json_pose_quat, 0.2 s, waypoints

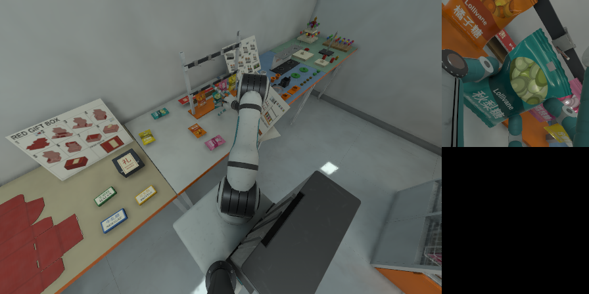R 658 -463 125, 97 0 -24, 0 -100 0, 68, tips 0 -42 147, 109 -36 132, 25 35 146, -25 34 146, -109 -35 133. Base. Camera -5 135 799, 42 -39 -82, -68 -73 0
{"arm": {"position": [0.658, -0.463, 0.125], "rotation": [0.001, -0.788, -0.001, -0.615], "gripper": 0.068, "thumb": [0.000, -0.042, 0.147], "index": [0.109, -0.036, 0.132], "middle": [0.025, 0.035, 0.146], "ring": [-0.025, 0.034, 0.146], "little": [-0.109, -0.035, 0.133]}, "base": [0.000, 0.000, 0.000]}

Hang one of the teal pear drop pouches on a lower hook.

{"arm": {"position": [0.666, -0.466, 0.136], "gripper": 0.067, "thumb": [0.000, -0.042, 0.146], "index": [0.111, -0.036, 0.131], "middle": [0.025, 0.034, 0.146], "ring": [-0.024, 0.033, 0.146], "little": [-0.111, -0.036, 0.131]}}
